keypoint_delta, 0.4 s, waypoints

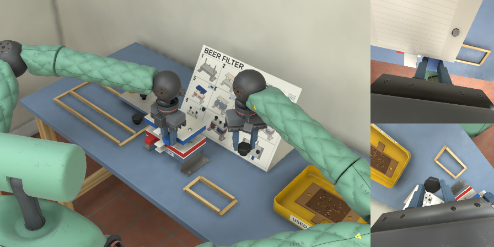R 158 931 1046, 0 100 0, -99 0 -15, 40. L -66 1002 1157, 0 100 0, 72 0 -69, 25. Camera 1145, -1 63 78, 100 1 0

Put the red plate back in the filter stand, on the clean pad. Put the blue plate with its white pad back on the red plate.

R500500500488500499511500502 L499531499493500509510499493
